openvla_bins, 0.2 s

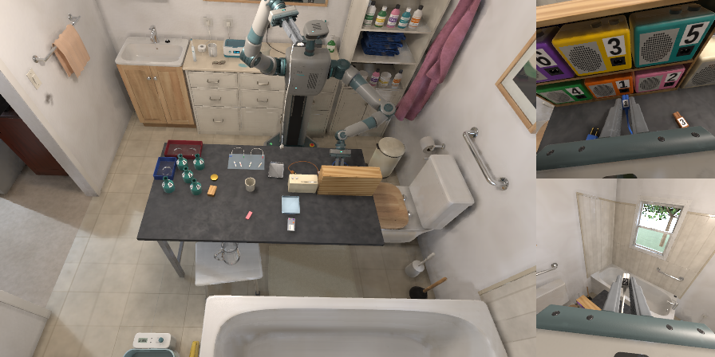R 133 -613 1308, 46 87 -19, -86 38 -33, 17. L 470 -26 1955, -4 99 10, -100 -3 -3, 17. Base. Camera 1592, 4 -59 -81

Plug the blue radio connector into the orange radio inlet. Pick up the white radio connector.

128 128 128 128 128 128 0 128 128 128 128 128 128 0 128 128 128
